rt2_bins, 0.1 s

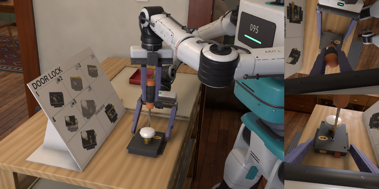R 441 -70 26, 37 73 -57, 89 -45 0, 113. L 452 -51 173, 0 0 -100, -99 13 0, 29. Base. Camera 673 896 610, -18 -90 -40, -98 19 2

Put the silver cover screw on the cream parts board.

0 127 126 131 130 127 128 30 128 128 133 128 128 129 252 128 128 128
